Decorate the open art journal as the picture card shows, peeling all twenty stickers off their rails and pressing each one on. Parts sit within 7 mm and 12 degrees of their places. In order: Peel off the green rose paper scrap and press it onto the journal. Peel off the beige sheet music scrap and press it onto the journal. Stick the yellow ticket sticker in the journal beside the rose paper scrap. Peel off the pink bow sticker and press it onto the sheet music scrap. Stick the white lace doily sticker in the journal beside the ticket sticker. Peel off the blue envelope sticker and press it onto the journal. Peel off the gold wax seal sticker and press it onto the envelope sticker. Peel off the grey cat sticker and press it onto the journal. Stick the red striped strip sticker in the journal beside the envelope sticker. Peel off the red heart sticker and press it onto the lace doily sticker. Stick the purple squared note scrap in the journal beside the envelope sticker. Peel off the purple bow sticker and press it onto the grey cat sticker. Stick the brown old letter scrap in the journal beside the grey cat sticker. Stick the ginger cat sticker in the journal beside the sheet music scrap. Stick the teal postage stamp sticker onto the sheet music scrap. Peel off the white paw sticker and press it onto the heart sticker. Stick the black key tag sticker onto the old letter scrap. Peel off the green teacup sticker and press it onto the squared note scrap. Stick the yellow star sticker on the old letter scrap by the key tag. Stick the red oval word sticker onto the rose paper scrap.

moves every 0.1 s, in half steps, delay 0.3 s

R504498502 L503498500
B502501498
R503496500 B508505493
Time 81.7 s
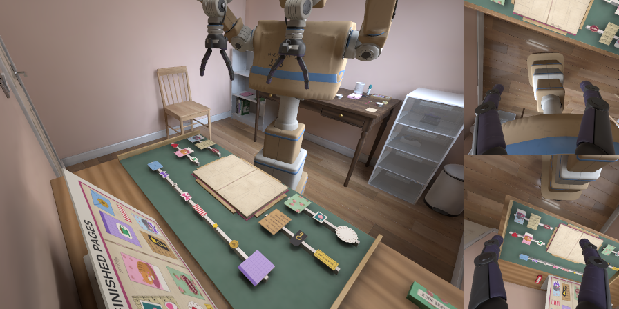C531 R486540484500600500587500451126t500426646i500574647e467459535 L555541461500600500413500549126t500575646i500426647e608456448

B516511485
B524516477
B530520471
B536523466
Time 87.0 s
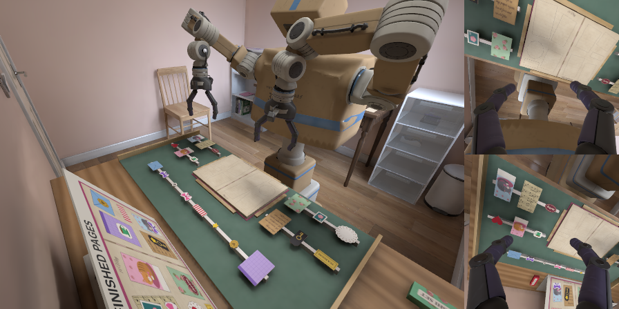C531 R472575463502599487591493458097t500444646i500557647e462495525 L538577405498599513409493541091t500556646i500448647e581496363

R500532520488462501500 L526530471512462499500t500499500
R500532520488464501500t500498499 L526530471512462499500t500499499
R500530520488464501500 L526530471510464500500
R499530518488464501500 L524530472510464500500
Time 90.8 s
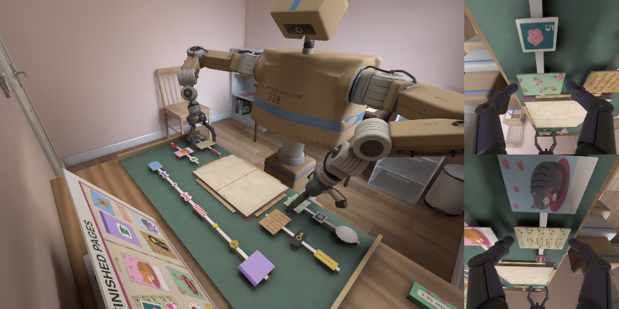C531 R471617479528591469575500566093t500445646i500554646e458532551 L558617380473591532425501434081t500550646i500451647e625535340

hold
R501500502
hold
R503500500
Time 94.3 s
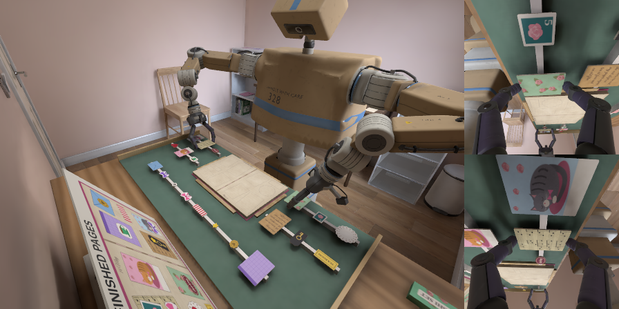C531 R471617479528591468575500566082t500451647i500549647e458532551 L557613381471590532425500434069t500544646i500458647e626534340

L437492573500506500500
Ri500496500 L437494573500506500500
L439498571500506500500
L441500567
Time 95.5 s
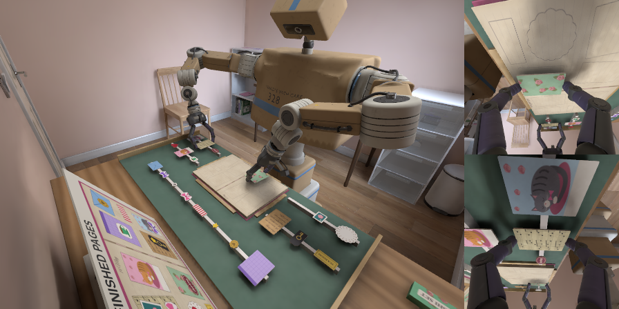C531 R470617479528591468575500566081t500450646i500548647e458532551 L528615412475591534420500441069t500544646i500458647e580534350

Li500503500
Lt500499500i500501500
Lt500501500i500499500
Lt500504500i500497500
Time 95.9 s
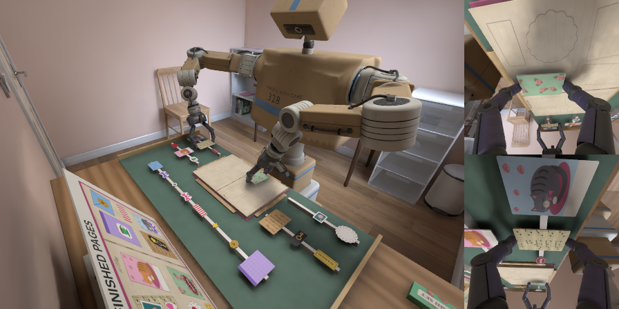C531 R470617479528591468575500566081t500450646i500548647e458532551 L528615412475591534420500441069t500544646i500458647e580535350

Lt500505500i500496500
Lt500503500i500496500
hold
hold
L502496499
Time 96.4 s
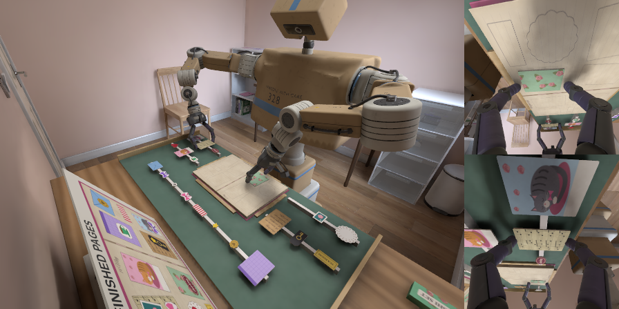C531 R470617479528591468575500566081t500450646i500548647e458532551 L528615412475591534420500440074t500547646i500456647e580535350

L495492494
L486486488498500501500
L466486475496500505500
L455490466495500506500
L463496470496500505500
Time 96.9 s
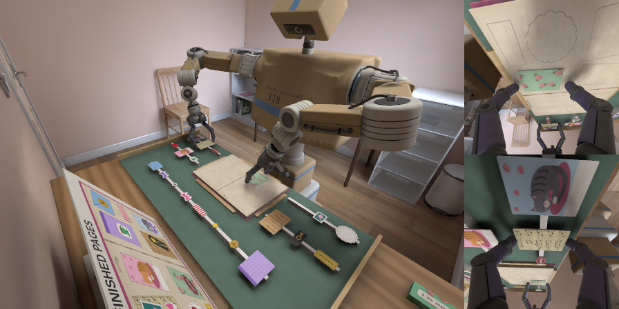C531 R470617479528591468575500566081t500450646i500548647e458532551 L527615412475591534420500441078t500548646i500453647e580534350

L480502483498500504500
L492508493
L499510498
L503506500
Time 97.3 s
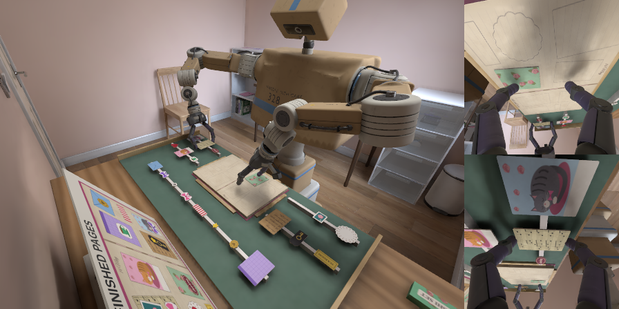C531 R470617479528591468575500566081t500450646i500548647e458532551 L519613406472591532420496441078t500548646i500453647e579533350

hold
hold
R503494500 L503484500t500487500i500512500
R503488500 L506470498i500513500
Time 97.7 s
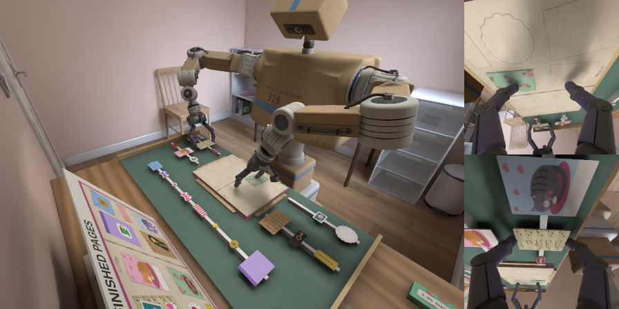C531 R470617479528591468575500566081t500450646i500548647e458532551 L518615405471590532420495441078t500548646i500453646e579534351

R503478500 L516472481t500488500i500512500
R506472495 L529484458500498500500t500489500i500512500
R518476471500498500500 L539492438t500499500i500501500
R529486443 L543494428502498499500t500497500i500504500
R540492420500498500500 L547494422502498499500t500495500i500504500
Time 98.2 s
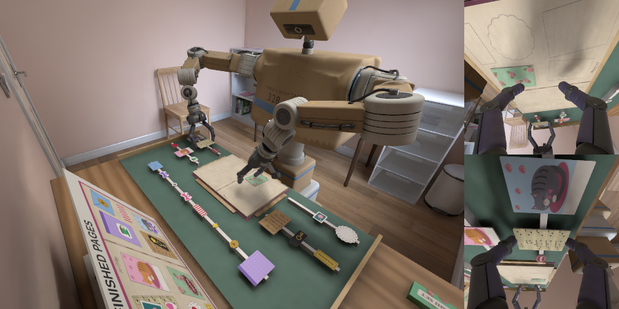C531 R470615479528591468575500566081t500450646i500548647e459532552 L519611404471591531420495441055t500536646i500464646e581532350

R546492408500498500500 L545496424502496499500t500495500e568488477
R549492403500496500500 L546496425t500495500i500505500e567492482
R549494403 L546496425500498497500t500498499e561496484
R551494402498498501500 L548498424500498497500t500497499i500504499e560498487
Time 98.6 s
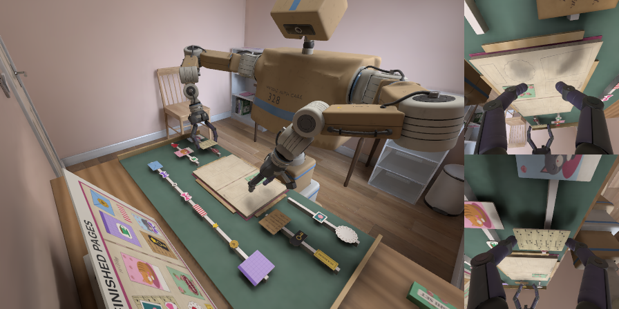C531 R475612469528591469574500567081t500450646i500548647e454530542 L527610390471590532421496439044t500531646i500469647e594531343

R550492400498496501500 L546496425i500502500
R549494403e509494383 L546498425502498499500t500498500i500503499
R549494403497498500500e519494388 L545498426500496497500t500499500
R549496403497498500500 L546500425t500501501i500500501
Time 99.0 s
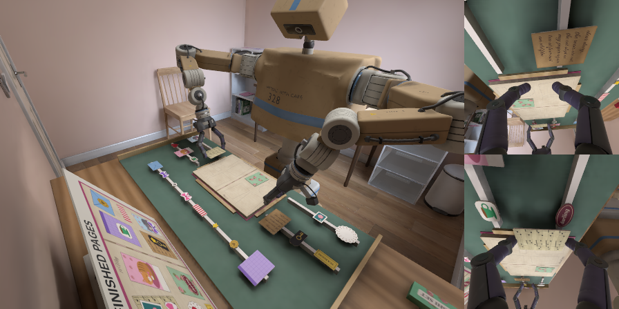C531 R485611449529591470573500569081t500450646i500548647e450527518 L537609374471590532422497438034t500525645i500474646e608530341

R548498404 L546500428499498498500i500499501
R547498402498496501500 L545500426500498500500
R548498404 L543500425500498497500
R547498402498498501500 L543502425500496497500
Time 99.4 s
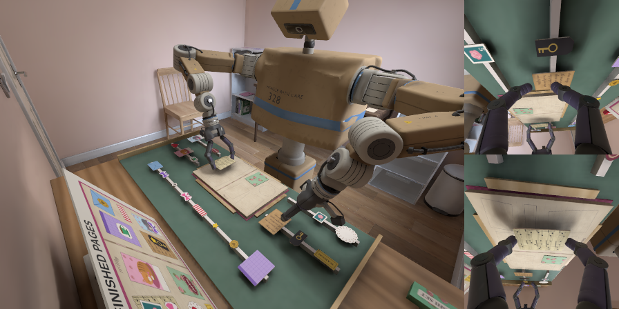C531 R497611425530591471571500571081t500450646i500548647e455526490 L548610356471590532423498436032t500525646i500476646e621529340

R546500405497498500500 L543502430
R546500405497498500500 L540502437
R545500406498498501500 L533502448499498498500
R539500416498498501500 L518514471
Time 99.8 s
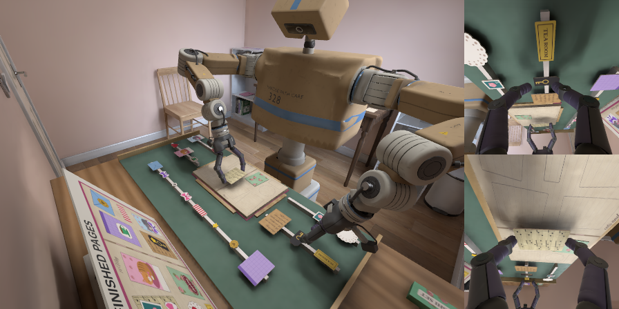C531 R506611407530591472569500572081t500450646i500548647e463528475 L556610342471590532424499435033t500525646i500475647e625529340

R532502433 L505526494
R518510461 L500528503
R504518489 L500518503
L500508503
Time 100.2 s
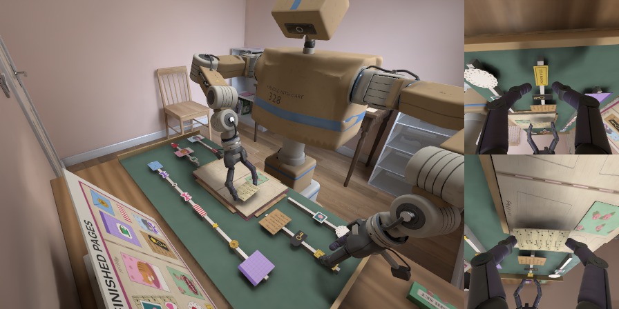C531 R516612388531591472568499574081t500450646i500548647e479530458 L563612331471590532425500434033t500525646i500475647e625530340

R498504504498500501500
hold
hold
R501496504
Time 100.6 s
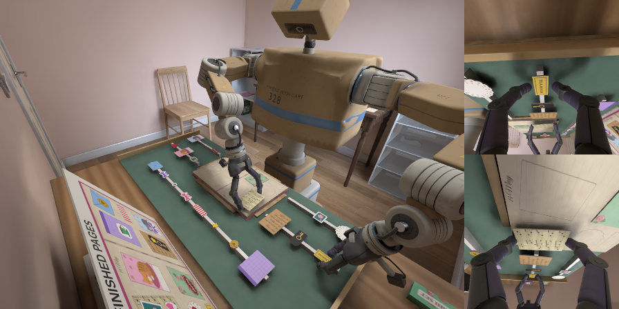C531 R518615383531591472568500574081t500450646i500548647e485533454 L563617331472591532425500434033t500525646i500475647e624532340

hold
L499496506
hold
hold
L501496504
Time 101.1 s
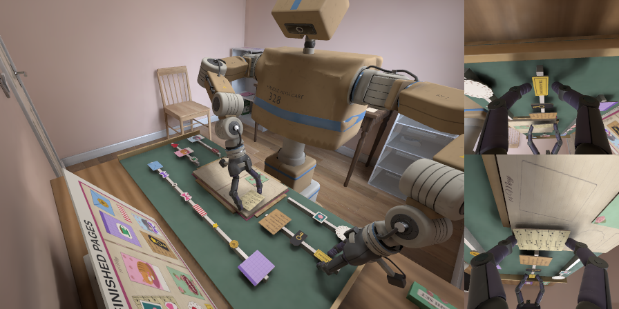C531 R518615383531591472568500574081t500450646i500548647e485533454 L563617331472591531425500434033t500525646i500475647e624532340

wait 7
Rt500502500i500498500 Lt500495500i500505500
Rt500501500i500499500
Rt500498500i500502500 L501496502t500495500i500505500
Rt500496500i500504500 Lt500499500i500502500
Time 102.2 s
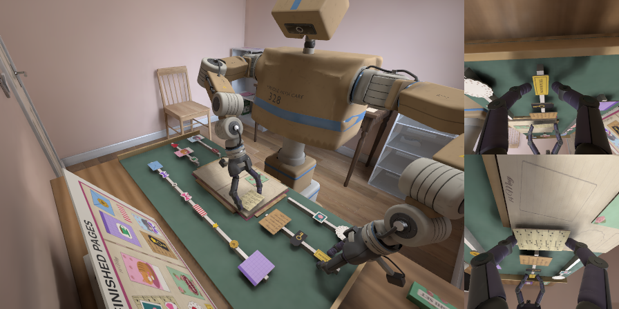C531 R518615383531591472568500574081t500450646i500548647e485533454 L563617331472591531425500434033t500525646i500475647e624532340

Rt500496500i500504500 Lt500497499i500504499
Ri500504500 L501496504t500497499i500504499
Li500504499
hold
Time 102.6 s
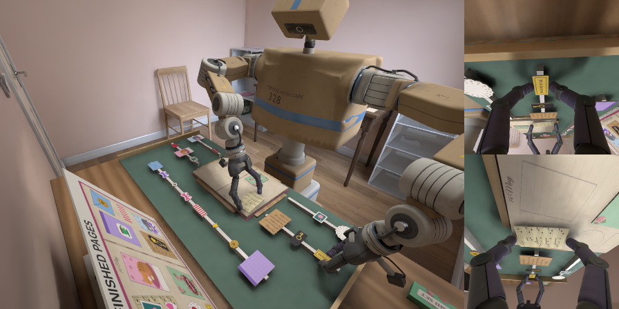C531 R518615383531591472568500574086t500448647i500550647e485533454 L563617331472591531425500434023t500520646i500480647e624532340

R502494506
R508490511
R522486526500500497500
R539488546504500495500e484490515
R544492552506500495500 Le493498498
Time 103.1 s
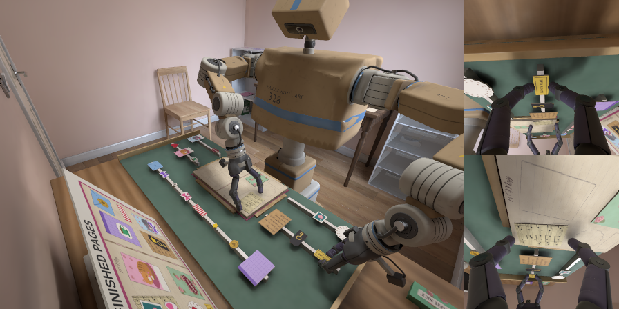C531 R519615383531591472568500574091t500446647i500553647e485533455 L563617331472591531425500434021t500519646i500481647e624532340

R533498540505498496500
R516502521
R507510510
R501510504
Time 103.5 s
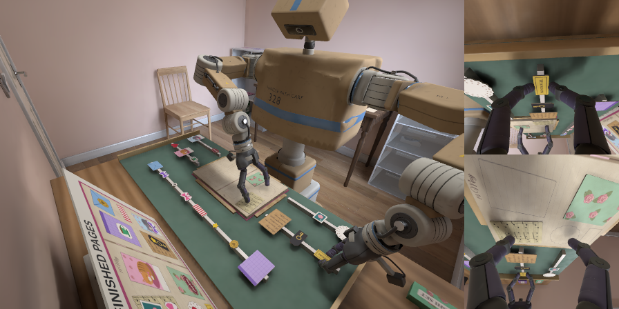C531 R526613391533591474568497574091t500446646i500553647e481531457 L563617331472591531425500434021t500519646i500481647e624532340

R500504503
hold
hold
R500484503t500513500i500489500 L500494503
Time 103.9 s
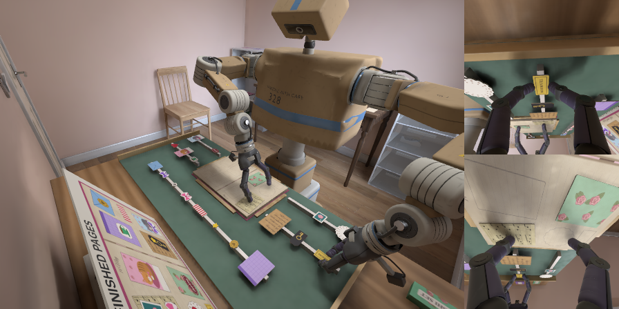C531 R527615392534591474567496574090t500446646i500553647e480532457 L563617331472591531425500434021t500519646i500481646e624531340

R495470504t500514500i500488500 L501488502
R476470501500502500500i500488500 L500478503
R450482500i500488500 L500470510
R426490498500504500500i500488500 L494474535
R413492498498504501500t500502500i500488500 L487484565
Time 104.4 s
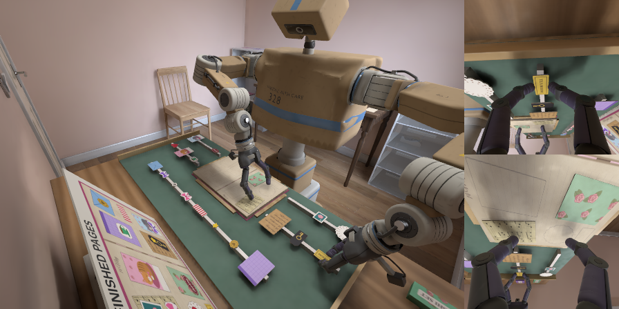C531 R527612392534591474567496574074t500456647i500546647e480530458 L563617331472591531425500434021t500519646i500481647e624531340

R408494497498504501500t500511500i500488500 L480490593
R408494497498504501500t500512500i500495500 L478490607
R408496497498506501500t500512500i500495500 L475492614
R408496497497506502500t500502499i500494499 L475494614e485500496
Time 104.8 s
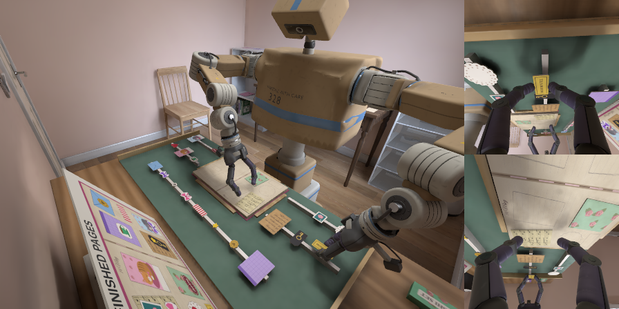C531 R513610391533591473569497572056t500460646i500533647e476528461 L561612337472591531425499434021t500519646i500481647e627530341

R408498497t500501499i500493499 L475494614e472498496
R409500496500504503500t500503499i500497499 L474496612e458502497
R409502496500506503500t500505500i500499500 L474498612e445500497
R410504497498506504500t500503501i500502501 L475500614e432504499
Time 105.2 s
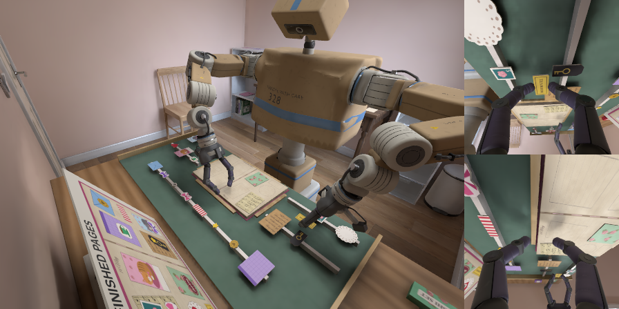C531 R494609389531590471571498570036t500473646i500525647e472528464 L556611359472591531425499434021t500519646i500481647e628531341

R419504499497506502500 L475498616e418506504
R433506498 L475500614e408506507
R462514499i500501500 L477502600
R490526503 L484504582
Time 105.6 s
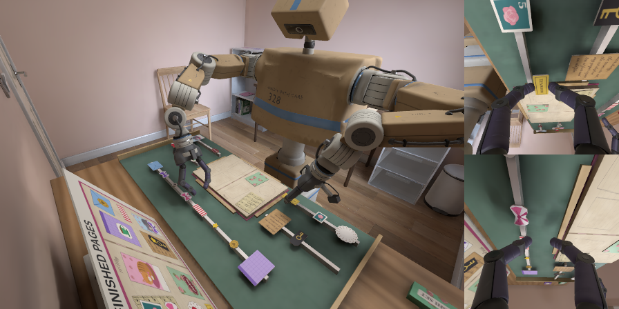C531 R475610388529591470574499568030t500476646i500522646e475530462 L550611382472591531425499434021t500519646i500481647e617530340

R501528504 L490510550
R502518506 L497516520
R504510505 L501514504
hold
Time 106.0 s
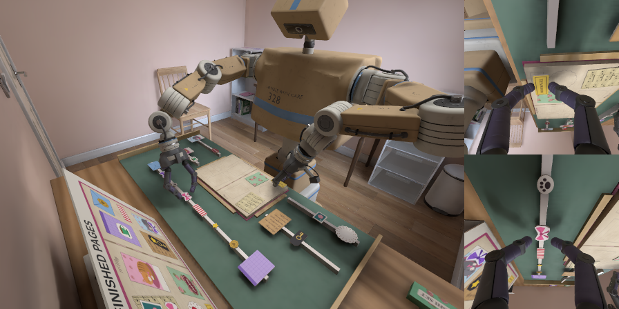C531 R465615387529591469574499567031t500476647i500524647e479538458 L545612404472591531425500434021t500519646i500481647e597532343

hold
hold
hold
hold
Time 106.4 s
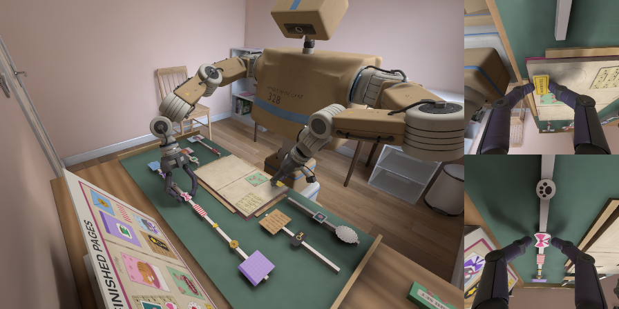C531 R465617387528591469575500567032t500476647i500524647e480539458 L545615405472591532425500434021t500519646i500481647e596534343

R502496509
R501496512
R503496510
hold
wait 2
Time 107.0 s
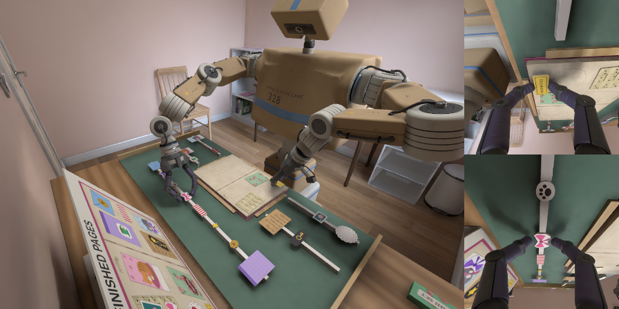C531 R465617387528591468575500566032t500476647i500524647e479539458 L545615404472591532425500434021t500519646i500481647e596534343

R502498506t500506500i500495500 Lt500499500i500502500
Lt500499500i500501500
R502498506t500506500i500495500 Lt500502500i500498500
Rt500505500i500495500 Lt500504500i500496500
Rt500503499i500498499
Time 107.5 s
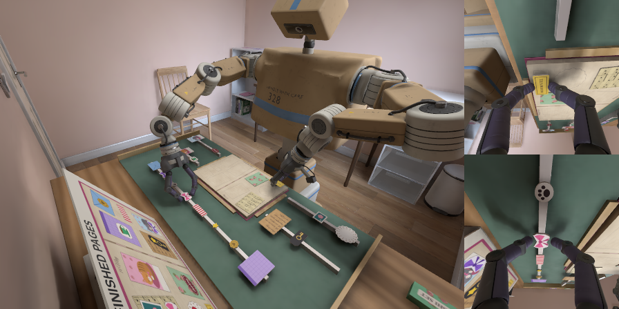C531 R465617387528591468575500566025t500480647i500521647e479538459 L545615404472591532425500434021t500519646i500481647e596534343

Rt500504499i500496499
Lt500501500
Rt500503499i500496499 Lt500501500
Rt500503499 L497494500498500501500
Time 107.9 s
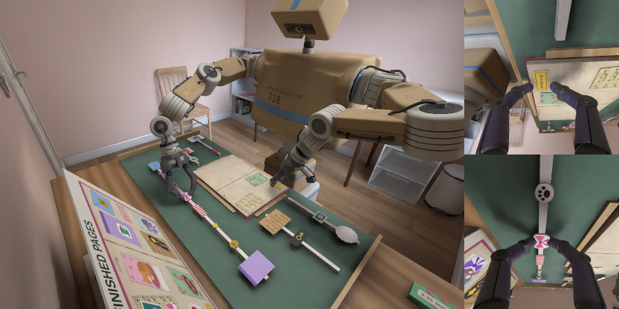C531 R465617387528591468575500566017t500484646i500517646e479539459 L545615404472591532425500434029t500523646i500477647e596534343

L492488496496500505500
L484486489492500509500
L478490484490500513500
L480498487490500510500
L491506494495500506500
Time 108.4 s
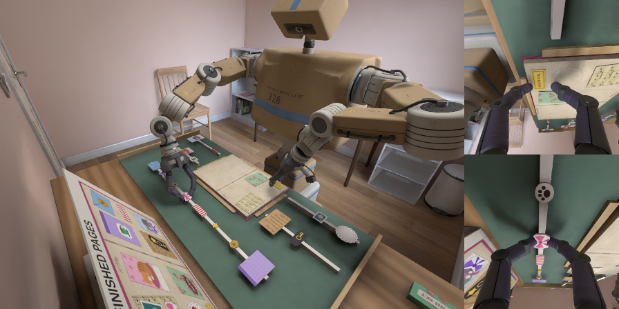C531 R465617387528591468575500566015t500485646i500516646e479539459 L543614403470590530425497434030t500524646i500477647e597534343

L498508501
hold
Li500499500
hold
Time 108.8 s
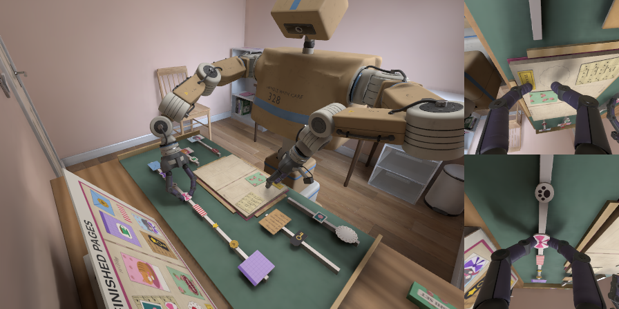C531 R465617387528591468575500566015t500485646i500516646e479539459 L540614401465590526425489434030t500524646i500477647e596534343

hold
R502494506 L501484502t500512500i500486500
R502488506 L504470499t500519500i500476500
R502478506 L518470481i500480500
R508470507 L537482460500500497500i500490500
R529476506 L553492440502500496500i500499500
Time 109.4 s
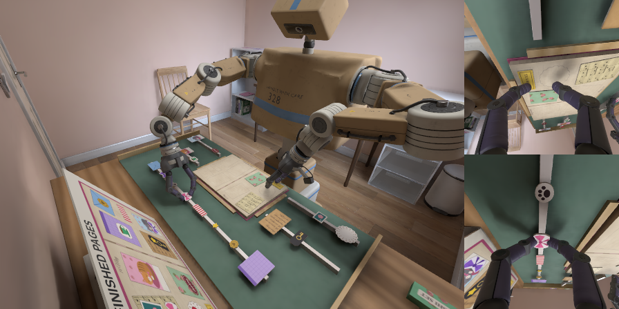C531 R465617387528591469575500566015t500485646i500516646e479539459 L540613401464590526425489434041t500530646i500471647e597534343

R552484503500498500500e492488503 L563494430504500495500e612496489
R571490504500496500500e485482514 L565494426e616496501
R584490505500494500500 L565494423502500496500
R585490506500494500500 L563496427504500495500
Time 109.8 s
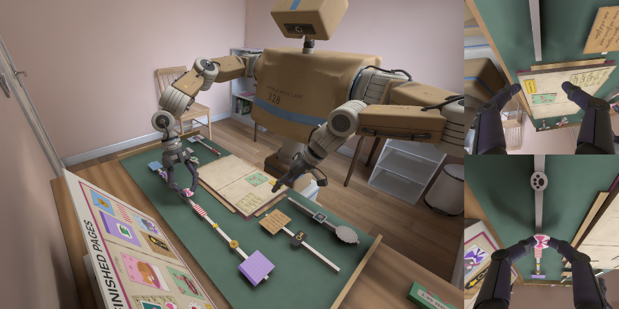C531 R468613387528591468575500566015t500485646i500516646e477534460 L549610391466590526425491434069t500543646i500457647e609531340

R584494505 L563498427504500495500
R588494504502496499500 L566500425502500496500
R587496502502494499500 L565502426502500496500
R587496502499494498500 L563502425502500496500
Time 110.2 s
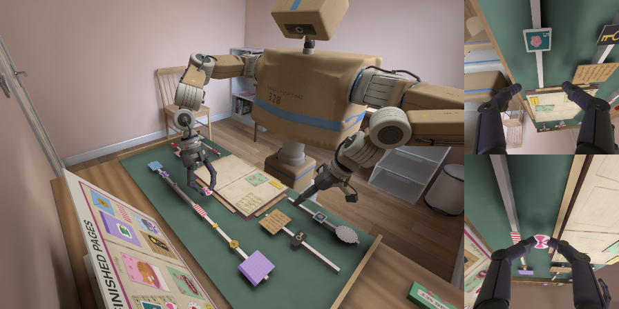C531 R487611388529591469572501569015t500485646i500516646e473530463 L564609374468590529425495434068t500543646i500458647e638532343

R587500502499494498500 L562502426502500496500
R587500502 L556502435501500494500
R584502502500496500500 L546506448
R574502502500496500500 L526516471500500497500
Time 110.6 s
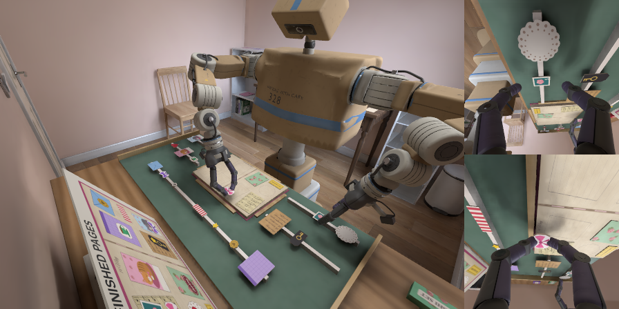C531 R503611388530591470570501571015t500485646i500516646e475530462 L576610360470590531425498434068t500543646i500458647e648533347

R561504501499496498500 L508528491
R538510504 L501528502
R514516505 L500520503
R501512504 L500508503
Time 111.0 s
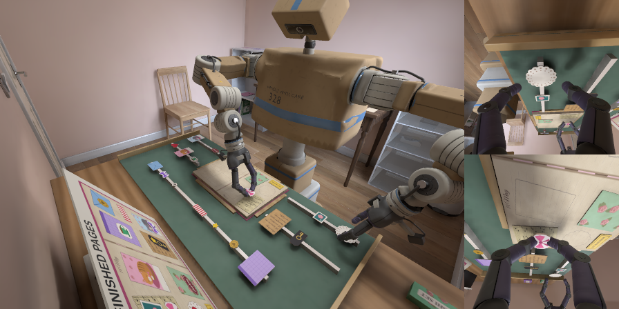C531 R519612387531591471568500573015t500485646i500516646e479531458 L584613350471590532425500434068t500543646i500458647e652534349

hold
hold
hold
hold
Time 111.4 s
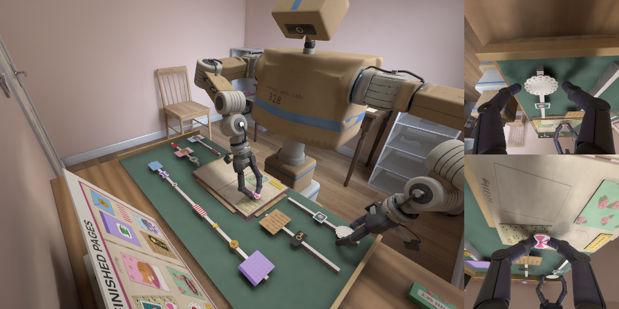C531 R522615388531590471568500574015t500485646i500516646e481533457 L584617350472590532425500434068t500543646i500458647e651535348

hold
R498498501501500502500
R497498500
hold
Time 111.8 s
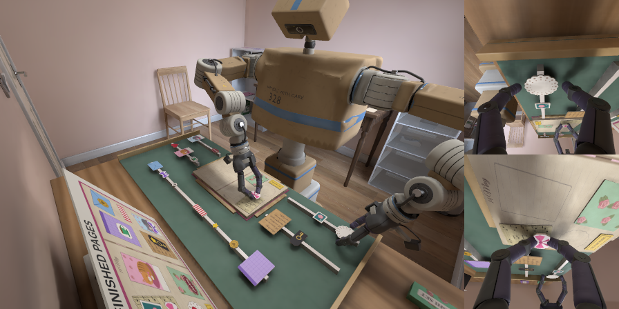C531 R522615388531590471568500574015t500485646i500516646e481534457 L584617350472590532425500433068t500543646i500458647e651535348

hold
hold
Rt500501500i500498500 Lt500495500i500505500
Rt500501500i500499500
Rt500498500i500502500 L501498504t500495500i500505500
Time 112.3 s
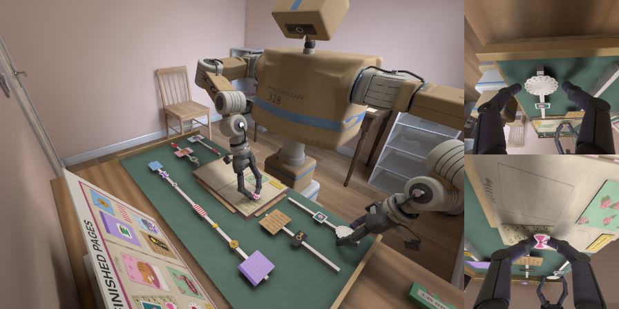C531 R522615387531591472568500574015t500485646i500516646e481533456 L584617350472590532425500433068t500543646i500458647e651535348

Rt500495500i500504500 Lt500495500i500505500
Rt500492500i500506500 Lt500497500
Rt500493500 L500496503
Rt500495500i500502500 Lt500498499i500504499
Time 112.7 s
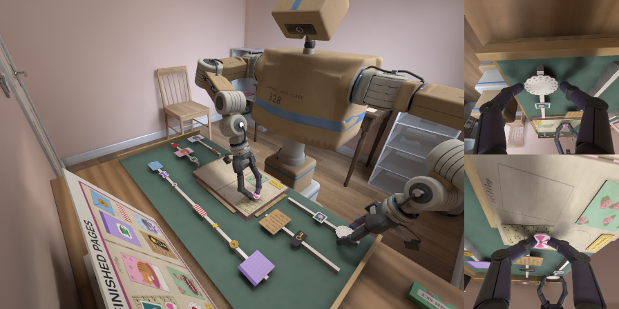C531 R522615387531591472568500574016t500485646i500517647e481533456 L584617350472590532425500434059t500538646i500462647e651535348

hold
R504492505500500497500t500499500 Lt500497500
R508484511504500495500t500501500
R513484518508500491500t500501500 Lt500497500
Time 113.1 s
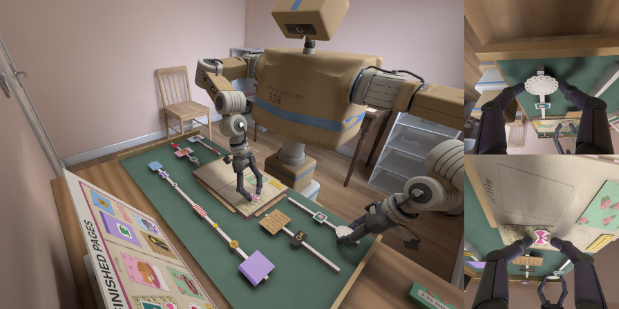C531 R522615387531591472568500574029t500477646i500522647e481533456 L584617351472590532425500433055t500536646i500464647e651536349

R518490521512500489500
R517500520510500490500
R510506513506500495500
R502508506
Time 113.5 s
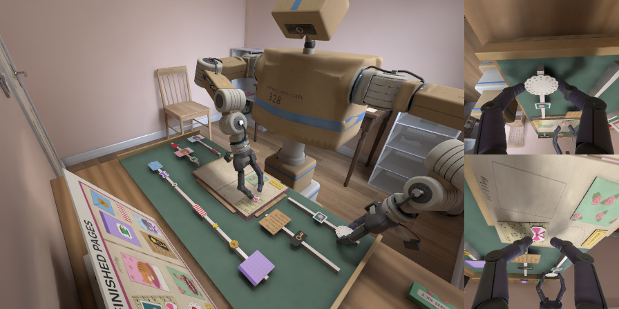C531 R523613389534591474568496574029t500477646i500522647e481533457 L584617351472590532425500433054t500536646i500465646e651536348

hold
hold
hold
R501490504t500486501i500512500 L500492503
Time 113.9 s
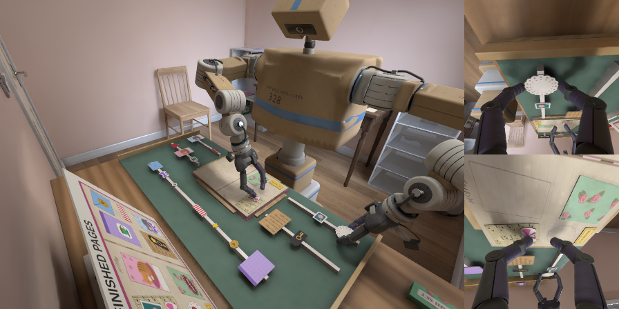C531 R525614391537590479567489573028t500478646i500522647e482534456 L584617351472590532425500433054t500536646i500464646e651535348

R498478507t500483500 L500488503
R472476516t500486500 L501478502
R443484528498502501500t500497500 L499472506
R419492539t500502500 L486476518
R405494544497502502500t500503500 L473484530
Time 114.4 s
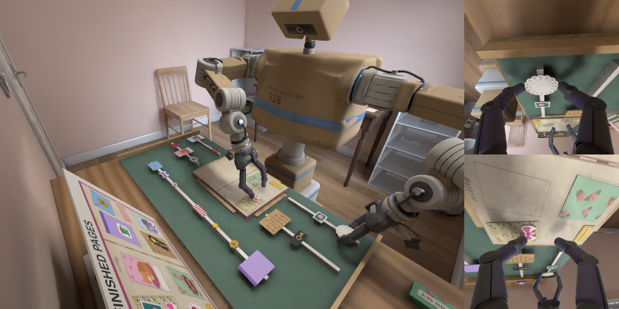C531 R523611392537590479567489573053t500463646i500533647e480532458 L584615350471590532425500433054t500536646i500464646e652535349

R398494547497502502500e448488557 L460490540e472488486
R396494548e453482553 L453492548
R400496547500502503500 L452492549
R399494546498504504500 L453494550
